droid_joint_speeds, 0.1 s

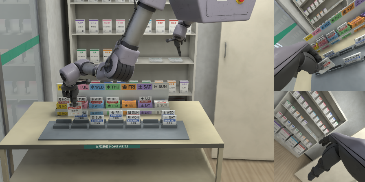R joints 65 13 7 124 25 -123, 768 -443 308, 25 -39 -89, 82 -40 41, 96, tips 15 -12 123, 26 105 124, 5 106 125, -16 106 122, -40 102 103. L joints 7 20 77 41 -47 -31, 521 375 150, 9 -4 -100, -95 31 -10, 0, tips 15 -39 124, 21 -54 126, 5 -54 125, -11 -40 60, -27 -37 55. Torso joints 805. Base. Camera -977 901 700, 82 -48 -30, -51 -86 0

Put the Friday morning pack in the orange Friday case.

[0.01, 0.00, -0.01, -0.01, 0.00, 0.01, 0.00, 0.000, 0.000, 0.000, 0.000, 0.000, 0.000, 0.000, 0.000, 0.000, 0.000, 0.000, 0.000, 0.000, 0.000, 0.000, -0.02, 0.02, 0.03, 0.00, -0.01, 0.02, 1.00, 0.000, 0.000, 0.000, 0.000, 0.000, 0.000, 0.000, 0.000, 0.000, 0.000, 0.000, 0.000, 0.000, 0.000, 0.000, 0.000, 0.000, 0.000, 0.00]
